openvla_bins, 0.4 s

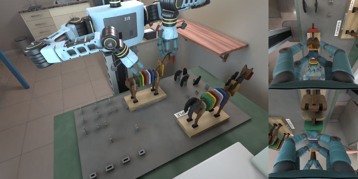R 29 -94 677, 54 45 71, -40 -60 69, 0, tips 19 -8 126, 19 1 124, -19 3 125, -19 -6 126. L 156 -179 675, 7 72 69, 38 62 -68, 25, tips 18 20 130, 19 -21 130, -19 -4 131, -19 5 131. Base. Camera 1419, -7 -73 -68

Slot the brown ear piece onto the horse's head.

128 128 128 128 128 128 0 128 118 135 128 140 139 128 141 139 128 116 139 128 128 129 128 128 128 15 128 154 141 128 91 152 128 91 159 128 165 159 128 128 128
